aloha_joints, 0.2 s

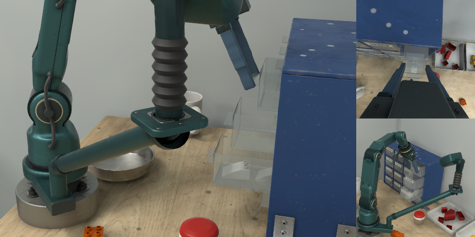R joints 22 4 81 -11 71 24, 271 -194 1169, 31 -31 -90, -70 -71 0, 55. Camera -241 -811 1418, 48 79 -38, 86 -52 2
[0.377, 0.073, 1.412, -0.187, 1.239, 0.426, 0.69]

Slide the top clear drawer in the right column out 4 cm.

[0.361, 0.042, 1.447, -0.197, 1.246, 0.442, 0.88]
